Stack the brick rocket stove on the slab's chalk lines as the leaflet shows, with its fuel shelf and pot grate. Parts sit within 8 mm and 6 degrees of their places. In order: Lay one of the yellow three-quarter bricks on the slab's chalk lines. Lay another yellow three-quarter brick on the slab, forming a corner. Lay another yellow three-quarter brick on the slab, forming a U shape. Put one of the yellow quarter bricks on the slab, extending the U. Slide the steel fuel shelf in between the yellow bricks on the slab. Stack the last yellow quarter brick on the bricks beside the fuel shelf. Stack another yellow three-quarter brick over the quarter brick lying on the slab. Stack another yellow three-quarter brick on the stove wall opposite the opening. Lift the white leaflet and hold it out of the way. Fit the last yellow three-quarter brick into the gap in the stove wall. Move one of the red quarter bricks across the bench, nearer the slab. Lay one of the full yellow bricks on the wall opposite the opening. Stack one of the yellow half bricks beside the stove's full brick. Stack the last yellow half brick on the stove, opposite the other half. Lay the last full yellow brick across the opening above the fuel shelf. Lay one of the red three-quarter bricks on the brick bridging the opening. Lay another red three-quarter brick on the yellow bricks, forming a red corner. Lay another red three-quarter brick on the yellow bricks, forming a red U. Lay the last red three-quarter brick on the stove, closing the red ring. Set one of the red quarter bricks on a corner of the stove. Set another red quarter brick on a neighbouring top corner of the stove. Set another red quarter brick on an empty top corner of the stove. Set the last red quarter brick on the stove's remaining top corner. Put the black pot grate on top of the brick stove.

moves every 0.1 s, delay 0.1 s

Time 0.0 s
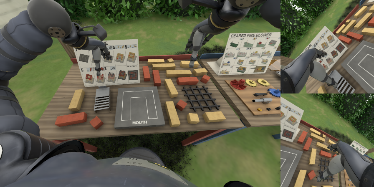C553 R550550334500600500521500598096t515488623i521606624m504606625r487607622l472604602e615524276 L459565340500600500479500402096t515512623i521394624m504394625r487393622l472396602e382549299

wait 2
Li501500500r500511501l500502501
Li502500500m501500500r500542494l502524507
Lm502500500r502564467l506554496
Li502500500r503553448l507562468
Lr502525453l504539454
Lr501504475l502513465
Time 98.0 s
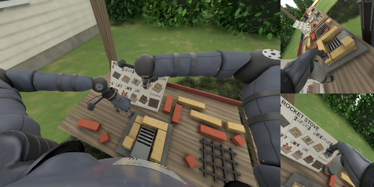C553 R509595342500600499536501593033t516524624i523572625m506572624r490541565l479539558e580540302 L477627309500600500407499536061t515492625i524415626m506415626r490460566l479461559e384552301

R482483556501499501500
R482493555
R485501548501499500500
R487505540
R491507528
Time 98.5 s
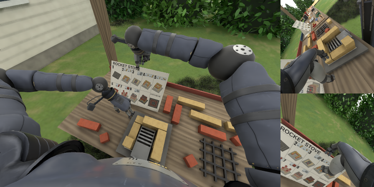C554 R500587371500600498534502594042t515518624i524576625m507576625r490541566l479539560e561539305 L477627309499600500407499537061t515492625i524415626m506415626r490460566l479461559e384552301

R495506517
R498504508
hold
hold
hold
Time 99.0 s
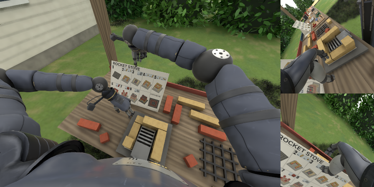C554 R497589380500600499534501594042t515518624i524576625m507576625r490541566l479539560e552542306 L477627309500600500407499537061t515492625i524415626m506415626r490460566l479461559e384552301

R502504500
R502509500
R502515500
R501520500
R500521500
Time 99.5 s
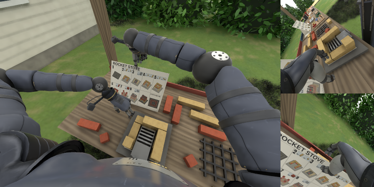C553 R497593380500600500534501594042t515518624i524576625m507576625r490541566l479539560e553544306 L477627309500600500407499536061t515492625i524415626m506415626r490460566l479461559e384552301

R500519500
R500513500
R500508499
R500503499
R500501500
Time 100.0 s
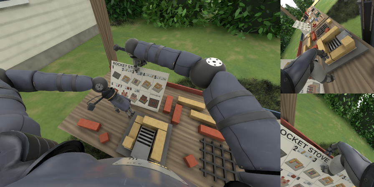C554 R497601380500600499534501594042t515518624i524576625m507576625r490541566l479539560e553549306 L477627309500600500407499536061t515492625i524415626m506415626r490460566l479461559e384552301

hold
Rt500505500i500495500m500495500
hold
Rt500505500i500495500m500495500
Rt500504500i500495500m500495500
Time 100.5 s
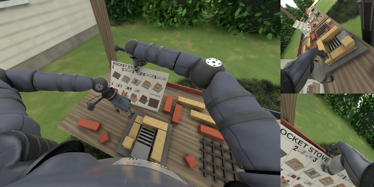C554 R497602380500600500534501594034t515522624i524571625m507571625r490541566l479539560e553549306 L477627309500600500407499536061t515492625i524415626m506415626r490460566l479461559e384552301

Rt500503500i500495500m500495500
Rt500503500i500495500m500495500
Rt500504500i500495500m500495500
Rt500504500i500495500m500495500
Rt500504500i500495500m500495500
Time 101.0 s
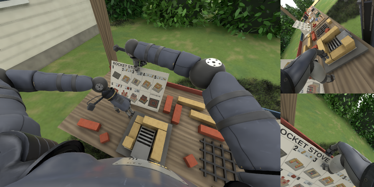C554 R497602380500600500534501594022t515527624i524564625m506564625r490541566l479539560e553549306 L477627309500600500407499537061t515492625i524415626m506415626r490460566l479461559e384552301

Rt500504500i500495500m500495500
Rt500504500i500495500m500495500
Rt500504500i500494500m500495500
Rt500504500i500494500m500495500
Rt500504500i500494500m500495500
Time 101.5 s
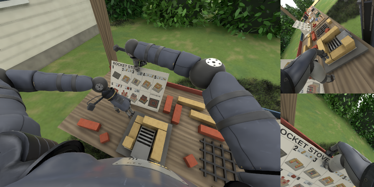C554 R497602380500600500534501594009t515533624i524556626m506557625r490541566l479539560e553549306 L477627309500600500407499537061t515492625i524415626m506415626r490460566l479461559e384552301

Rt500504500m500495500
Rt499505500i500499499m500496500
Rt500507498i498494498m499497499r500500499l500500499
Rt501515494i497490496m499495496r500500497l501500497
Rt502520491i497488495m499491494
Rr500500497
